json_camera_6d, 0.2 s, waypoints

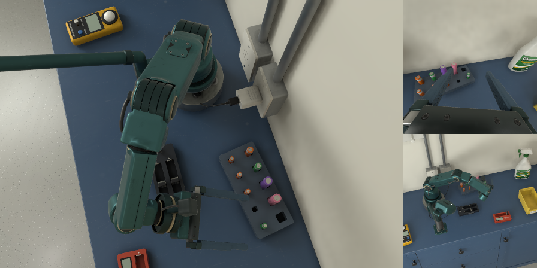R 77 169 714, 89 19 42, -7 96 -29, 80. Camera 1701, 0 -28 -96
{"arm": {"position": [0.077, 0.169, 0.714], "rotation": [0.451, -0.228, -0.863, -0.069, 0.955, -0.289], "gripper": 0.080}}

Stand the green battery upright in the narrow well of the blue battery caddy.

{"done": true}
